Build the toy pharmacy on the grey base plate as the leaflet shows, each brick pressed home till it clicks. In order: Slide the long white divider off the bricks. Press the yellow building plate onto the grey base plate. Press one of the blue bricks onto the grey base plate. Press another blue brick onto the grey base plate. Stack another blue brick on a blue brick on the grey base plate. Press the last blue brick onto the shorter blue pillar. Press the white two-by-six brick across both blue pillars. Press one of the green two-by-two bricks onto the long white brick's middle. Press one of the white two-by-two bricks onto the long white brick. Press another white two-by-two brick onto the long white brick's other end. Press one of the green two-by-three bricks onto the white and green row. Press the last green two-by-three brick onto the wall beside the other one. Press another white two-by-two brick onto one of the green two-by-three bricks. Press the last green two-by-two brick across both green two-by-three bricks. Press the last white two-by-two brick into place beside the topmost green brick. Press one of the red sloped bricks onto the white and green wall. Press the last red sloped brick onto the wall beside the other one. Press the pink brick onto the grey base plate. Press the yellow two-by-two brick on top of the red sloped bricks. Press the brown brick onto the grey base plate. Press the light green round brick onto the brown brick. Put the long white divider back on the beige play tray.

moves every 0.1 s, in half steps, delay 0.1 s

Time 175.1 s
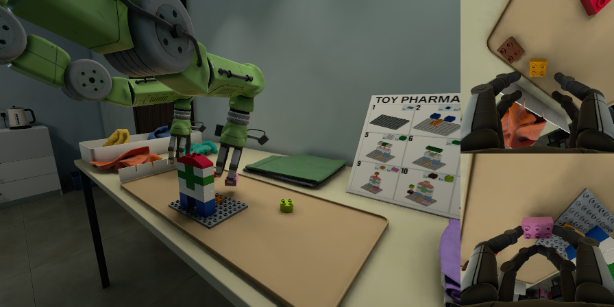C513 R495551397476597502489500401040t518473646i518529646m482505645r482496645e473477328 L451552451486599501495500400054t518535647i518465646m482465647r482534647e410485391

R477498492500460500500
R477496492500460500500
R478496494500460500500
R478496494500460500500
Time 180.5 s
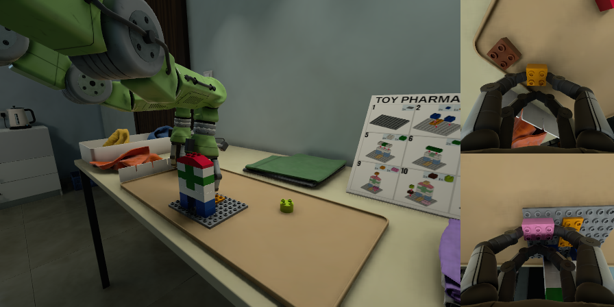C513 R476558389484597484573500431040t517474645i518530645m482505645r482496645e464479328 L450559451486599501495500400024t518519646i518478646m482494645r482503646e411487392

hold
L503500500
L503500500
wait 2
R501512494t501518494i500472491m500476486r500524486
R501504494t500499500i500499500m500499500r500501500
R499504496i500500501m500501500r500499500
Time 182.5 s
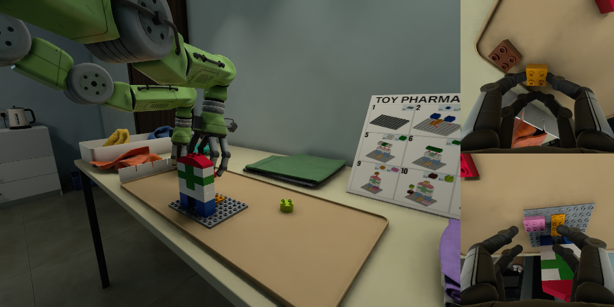C513 R483542392482597486563500422058t518463646i518538646m482535646r482465646e467472328 L451559452486599501495500400024t518519646i518478646m482494645r482503646e411487392

R524466482500538497500
R523466481500540497500
R523466483502540499500
R523468483502540499500
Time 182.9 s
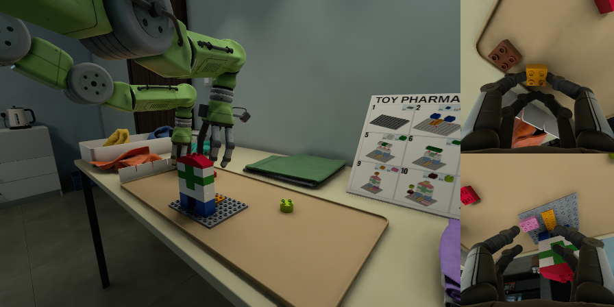C513 R488535388480598492538500408054t518465646i518535646m482535646r482465646e468472323 L451559452486599501495500400024t518519646i518478646m482494645r482503646e411487392

R523470483499540498500
R524476482499540498500
R524482482500538497500
R524490482500538497500
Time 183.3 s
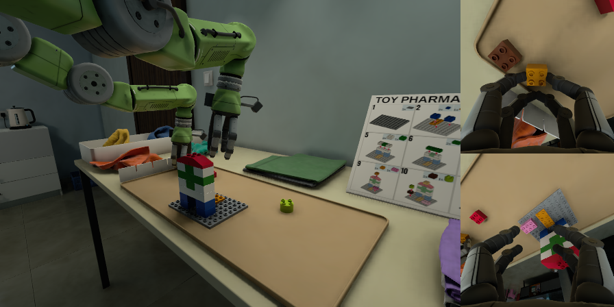C513 R493529386480598498510500401054t518465646i518535646m482535646r482465646e468473319 L451559452486599501495500400024t518519646i518478646m482494645r482503646e411487392

R523494483500540497500
R523500483499540498500
R523500483499540498500
R523502483498540497500
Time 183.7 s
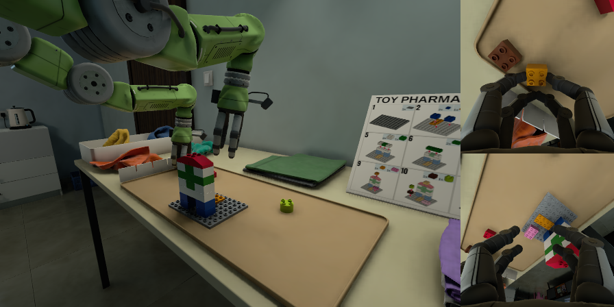C513 R498528383482598504481500402054t518465646i518535646m482535646r482465646e469475315 L451559452486599501495500400024t518519646i518478646m482494645r482503646e411487392

R523504483499540496500
R523506483500540497500
R523506483499540498500e502506489
R524506485499540498500 L500488497
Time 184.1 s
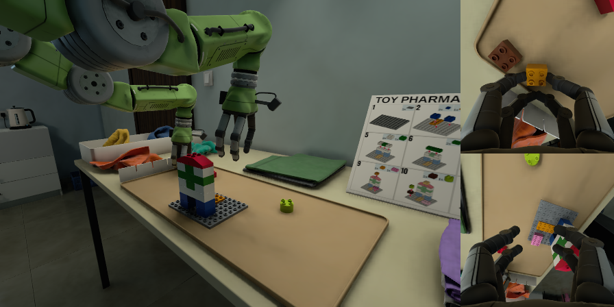C513 R503529380485599508454500411054t518465646i518535646m482535646r482465646e468478312 L451559452486599501495500400024t518519646i518478646m482494645r482503646e411487392

R523506483499540498500 L501476494
R523508483498538497500 L505462476500506500500
R523506483498538497500 L511452454500512500500
R523506483499540498500 L521446430500518500500
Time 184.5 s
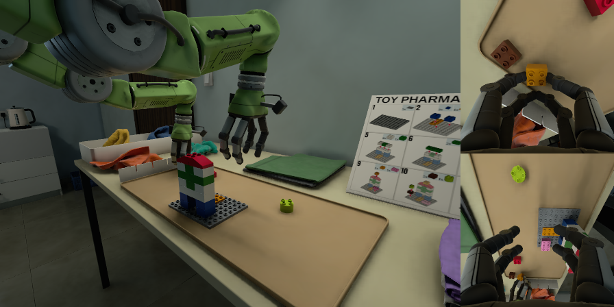C513 R509531377489599510431500428054t518465646i518535646m482535646r482465646e468480310 L452553449486599501492500400024t518519646i518478646m482494645r482503646e409486388

R523504483499540498500 L528442413500522500500
R523506483499540498500 L530442403500524500500
R523506483499540498500 L529444401498524501500
R522506486499540498500 L529444401498524501500
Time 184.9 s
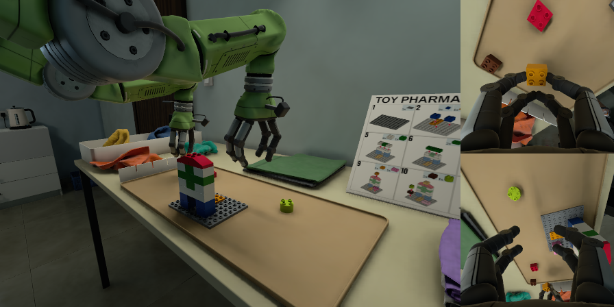C513 R514532374493599512413500451054t518465646i518535646m482535646r482465646e468482308 L458542431487599504477501403024t518519646i518478646m482494645r482503646e406484378

R522506486496540498500 L530444403498524501500e493482468
R522506486496540498500 L530444403497524500500e496482471
R521506485497540500500 L529442401497526500500
R523506483499540498500 L529442401498526501500
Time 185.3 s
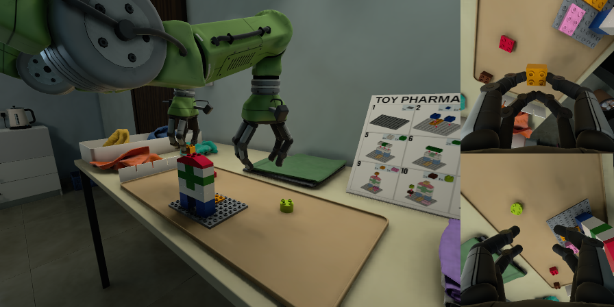C513 R519534371498599511402500478054t518465646i518535646m482535646r482465646e469484308 L464530411488599507460501408024t518519646i518478646m482494645r482503646e404480371

R523506483499540498500 L529446401497524502500
R522504486497540500500 L530456399498526501500
R522506486497538500500 L530466396498526501500e510480480
R522506486497538500500 L529476401498524501500e516490481
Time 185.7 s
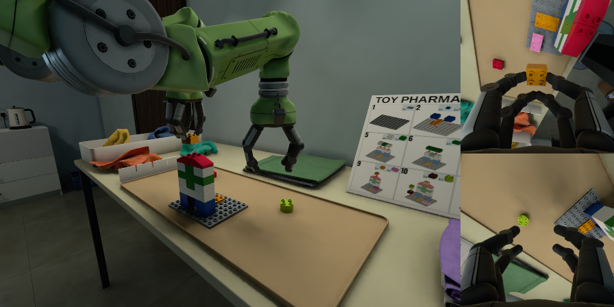C513 R524535368501600509400500507054t518465646i518535646m482535646r482465646e470485308 L470520391489599509444501417024t518519646i518478646m482494645r482503646e404474366

R522506486497540500500 L526484414497522500500e518492484
R522504486498540501500e507502502 L519502434497516500500e513502488
R522504486498540501500e510498503 L512516456497510500500e506504495
R521506485498540501500e507496502 L505520476498506501500e505512496
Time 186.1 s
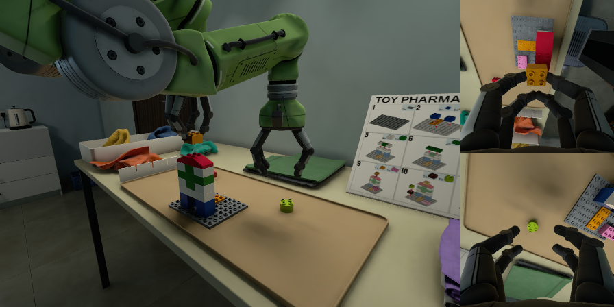C513 R529537365502600508406500535054t518465646i518535646m482535646r482465646e472486308 L475518375490599510433500426024t518519646i518478646m482494645r482503646e407473363

R522506486497540500500e506494501 L500518490e502512499
R522506486497540500500e506494501 L499512498499500498500e500508500
R522504486498540501500 L498506501
R522506486498540501500
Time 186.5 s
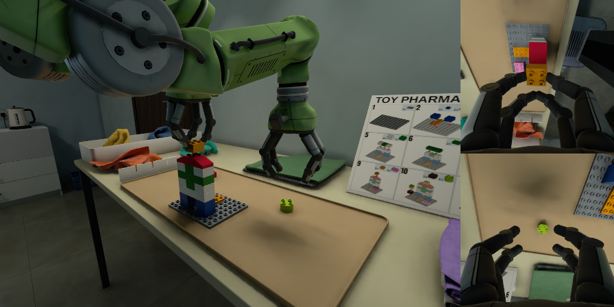C513 R534538362504600505421500561054t518465646i518535646m482535646r482465646e474485308 L476522373490599509432500427024t518519646i518478646m482494645r482503646e407475363

R522506486498540501500
R522506486498540501500
R522506486498540501500
R522506486498540501500
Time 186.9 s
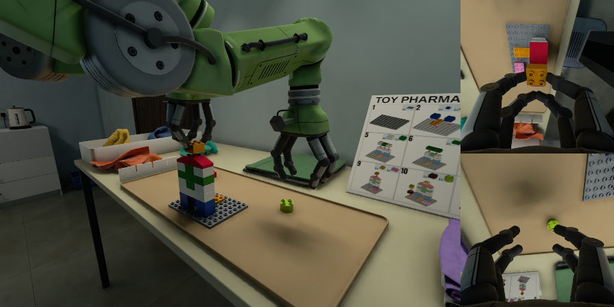C513 R539540359503600503442500581054t518465646i518535646m482535646r482465646e477485309 L476522373490599509432500427024t518519646i518478646m482494645r482503646e407475363

R521504485498536501500
R513502491500522500500
R503500498500508500500
hold
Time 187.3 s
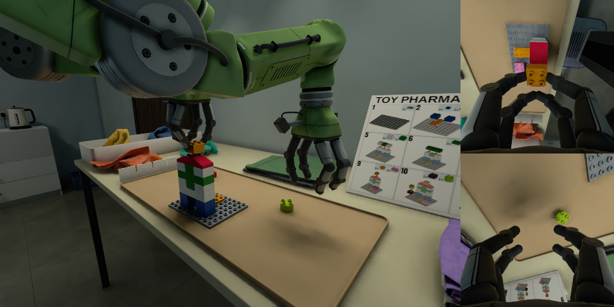C513 R543541357503600502460500592054t518465646i518535646m482535646r482465646e479485310 L476522373490599509432500427024t518519646i518478646m482494645r482503646e407475363

hold
hold
hold
R497498500 L496498498
R496498501
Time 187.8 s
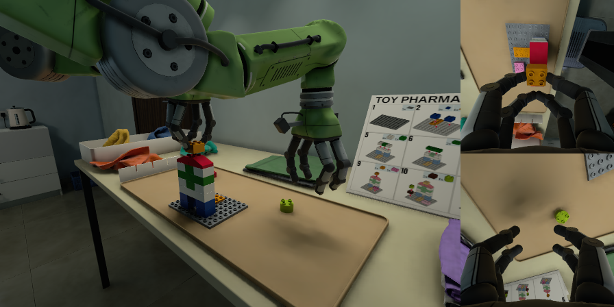C513 R543541357503600501460500592054t518465646i518535646m482535646r482465646e479485310 L476522373490599509432500427024t518519646i518478646m482494645r482503646e407475363

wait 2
L497500500
hold
R505500496500510500500
R513502491498524501500
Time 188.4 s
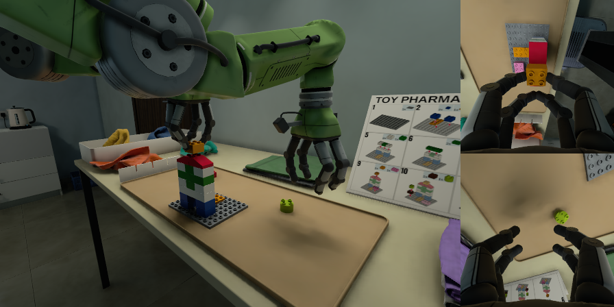C513 R542541357503600501460500592054t518465646i518535646m482535646r482465646e480485310 L476522373490599509432500427024t518519646i518478646m482494645r482503646e406475363

R521504487500536503500
R522506486500540503500
R522506486501540502500
R521506485500538500500
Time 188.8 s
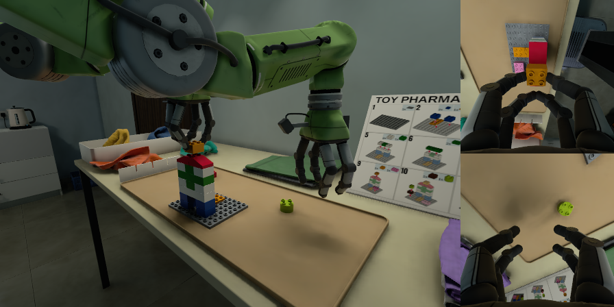C513 R547542355501600500484500599054t518465646i518535646m482535646r482465646e483486310 L476522373490599509432500427024t518519646i518478646m482494645r482503646e406475363

R519508486500534500500
R514512489498528501500
R510514493500522500500
R506514495500514500500
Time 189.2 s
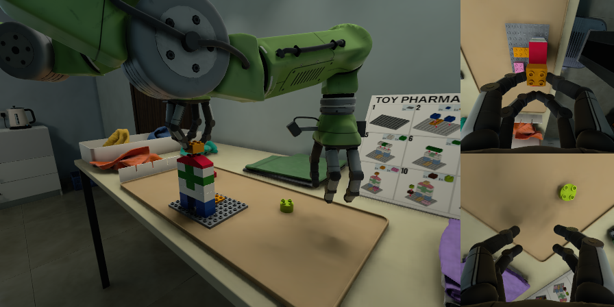C513 R551545352500600500507500600054t518465646i518535646m482535646r482465646e486486311 L476522373490599509432500427024t518519646i518478646m482494645r482503646e406475363

R503510498500508500500
hold
hold
hold
